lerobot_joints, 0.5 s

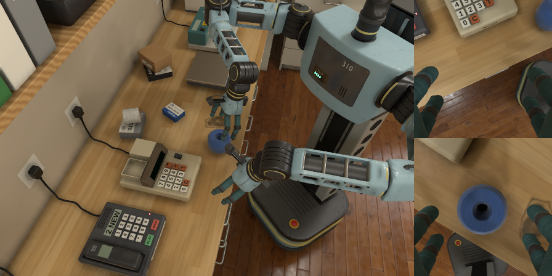R joints 96 46 -99 125 -105 85 2, 427 -136 117, 25 -6 -97, -21 -98 0, 94, tips 18 -55 131, 19 55 131, -19 55 131, -19 -55 131. L joints 106 42 -105 90 -66 62 -117, 551 104 189, 15 -42 -89, -94 -34 1, 95, tips 18 55 131, 19 -56 131, -19 -55 132, -19 56 131. Torso joints 657. Camera 831 438 920, -32 -54 -78, -86 51 0
{"right_j1.pos": 95.6, "right_j2.pos": 46.1, "right_j3.pos": -98.6, "right_j4.pos": 124.9, "right_j5.pos": -104.6, "right_j6.pos": 84.6, "right_j7.pos": 2.1, "right_grip.pos": 84, "right_thumb_x.pos": 18.4, "right_thumb_y.pos": -55.1, "right_thumb_z.pos": 130.8, "right_index_x.pos": 18.6, "right_index_y.pos": 55.0, "right_index_z.pos": 131.1, "right_middle_x.pos": -18.6, "right_middle_y.pos": 55.0, "right_middle_z.pos": 131.3, "right_ring_x.pos": -18.6, "right_ring_y.pos": -55.1, "right_ring_z.pos": 131.5, "left_j1.pos": 106.3, "left_j2.pos": 41.8, "left_j3.pos": -104.7, "left_j4.pos": 90.2, "left_j5.pos": -66.0, "left_j6.pos": 62.1, "left_j7.pos": -116.8, "left_grip.pos": 85, "left_thumb_x.pos": 18.5, "left_thumb_y.pos": 55.5, "left_thumb_z.pos": 131.4, "left_index_x.pos": 18.6, "left_index_y.pos": -55.9, "left_index_z.pos": 131.5, "left_middle_x.pos": -18.6, "left_middle_y.pos": -55.1, "left_middle_z.pos": 131.5, "left_ring_x.pos": -18.6, "left_ring_y.pos": 55.6, "left_ring_z.pos": 130.8, "t1.pos": 656.9}

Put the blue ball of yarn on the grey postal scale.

{"right_j1.pos": 95.5, "right_j2.pos": 46.1, "right_j3.pos": -98.6, "right_j4.pos": 124.9, "right_j5.pos": -104.6, "right_j6.pos": 84.3, "right_j7.pos": 1.8, "right_grip.pos": 84, "right_thumb_x.pos": 18.4, "right_thumb_y.pos": -55.3, "right_thumb_z.pos": 130.7, "right_index_x.pos": 18.6, "right_index_y.pos": 55.4, "right_index_z.pos": 131.0, "right_middle_x.pos": -18.6, "right_middle_y.pos": 55.3, "right_middle_z.pos": 131.2, "right_ring_x.pos": -18.6, "right_ring_y.pos": -55.5, "right_ring_z.pos": 131.4, "left_j1.pos": 106.5, "left_j2.pos": 41.8, "left_j3.pos": -104.7, "left_j4.pos": 90.0, "left_j5.pos": -66.2, "left_j6.pos": 62.4, "left_j7.pos": -116.6, "left_grip.pos": 86, "left_thumb_x.pos": 18.5, "left_thumb_y.pos": 55.7, "left_thumb_z.pos": 131.3, "left_index_x.pos": 18.6, "left_index_y.pos": -56.2, "left_index_z.pos": 131.2, "left_middle_x.pos": -18.6, "left_middle_y.pos": -55.4, "left_middle_z.pos": 131.4, "left_ring_x.pos": -18.6, "left_ring_y.pos": 56.4, "left_ring_z.pos": 131.3, "t1.pos": 656.9}
